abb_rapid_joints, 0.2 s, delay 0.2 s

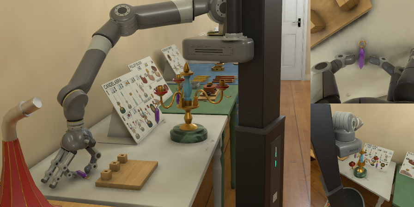R joints -34 90 46 71 -87 58 5, 355 549 811, 0 -1 -100, 21 98 -1, 32, tips 0 -29 158, 30 125 157, 0 26 160, -30 125 157. Torso joints 975. Base. Camera -650 1434 1374, 58 -78 -24, -81 -58 -5
MoveAbsJ [-34.4,89.7,46.0,70.9,-87.5,57.7,5.4], vmax, fine, tool0;
g_MoveTo 31.7;
Set_thumb [0.0,-28.7,158.2];
Set_index [30.3,124.6,156.7];
Set_middle [0.0,26.3,160.0];
Set_ring [-30.3,124.7,157.1];
Set_torso [975.3];
Set_base [0.0,0.0,0.0];

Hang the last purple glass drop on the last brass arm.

MoveAbsJ [-34.2,90.4,46.0,70.7,-87.9,56.8,5.8], vmax, fine, tool0;
g_MoveTo 19.3;
Set_thumb [0.0,-22.4,158.2];
Set_index [30.3,124.8,156.4];
Set_middle [0.0,18.7,160.0];
Set_ring [-30.3,124.7,157.2];
